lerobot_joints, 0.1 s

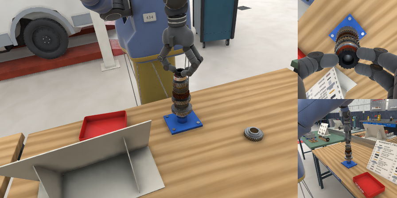R joints 126 27 -111 123 -70 24 139, 609 -59 252, 0 0 -100, 71 70 0, 28, tips 0 -26 158, 15 25 160, -15 24 160. Torso joints 609. Base. Camera 1253 -279 631, -81 11 -58, 23 96 -13
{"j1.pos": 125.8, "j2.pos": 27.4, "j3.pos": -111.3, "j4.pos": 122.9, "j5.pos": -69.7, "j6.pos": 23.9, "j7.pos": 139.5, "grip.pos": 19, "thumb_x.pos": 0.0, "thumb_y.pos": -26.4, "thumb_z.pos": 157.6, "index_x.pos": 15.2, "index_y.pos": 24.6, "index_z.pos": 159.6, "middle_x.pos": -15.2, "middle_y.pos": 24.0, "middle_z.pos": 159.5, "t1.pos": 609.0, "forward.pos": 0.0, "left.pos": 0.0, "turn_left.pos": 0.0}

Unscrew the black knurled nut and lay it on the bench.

{"j1.pos": 126.9, "j2.pos": 27.1, "j3.pos": -112.7, "j4.pos": 123.2, "j5.pos": -68.3, "j6.pos": 23.8, "j7.pos": 115.3, "grip.pos": 9, "thumb_x.pos": 0.0, "thumb_y.pos": -12.6, "thumb_z.pos": 151.7, "index_x.pos": 15.2, "index_y.pos": 11.6, "index_z.pos": 154.7, "middle_x.pos": -15.2, "middle_y.pos": 12.1, "middle_z.pos": 154.5, "t1.pos": 610.0, "forward.pos": 0.0, "left.pos": 0.0, "turn_left.pos": 0.0}
